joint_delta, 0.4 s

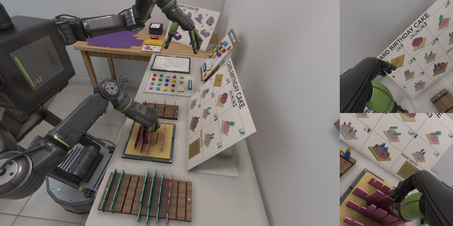R joints 72 29 -75 109 -143 83 -109, 521 -40 89, 10 6 -99, 99 10 10, 0, tips 14 40 124, 23 52 125, 6 53 125, -10 43 56, -22 42 51. L joints 95 33 -56 84 61 -100 40, 580 191 322, 0 0 -100, -100 0 0, 96, tips 15 12 123, 21 -106 124, 4 -106 125, -13 -107 122, -28 -104 102. Torso joints 353. Base. Camera 667 -439 591, -13 70 -70, 97 22 5

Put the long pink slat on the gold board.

R501490488496488510500501t500513495i498493497m499495497r500500500l500500500 B500500500
